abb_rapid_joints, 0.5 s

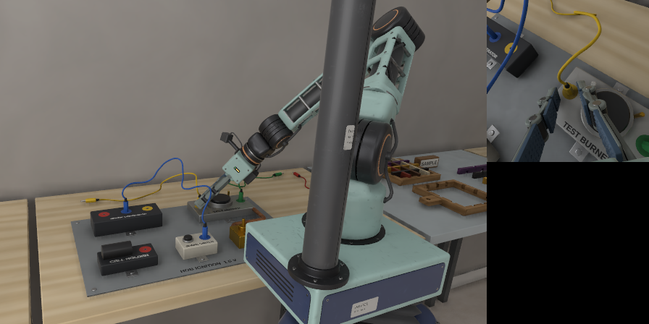R joints 58 55 56 132 39 -8 -113, 494 84 56, 43 49 -76, 76 -65 1, 32. Torso joints 403. Base. Camera -506 491 524, 84 -44 -31, -44 -89 6
MoveAbsJ [58.1,55.4,56.1,131.9,38.7,-7.6,-112.5], vmax, fine, tool0;
g_MoveTo 32.0;
Set_torso [403.5];
Set_base [0.0,0.0,0.0];

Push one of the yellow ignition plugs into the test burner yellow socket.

MoveAbsJ [58.2,38.7,55.0,132.9,42.0,4.4,-107.8], vmax, fine, tool0;
g_MoveTo 32.4;
Set_base [0.0,-0.1,0.0];
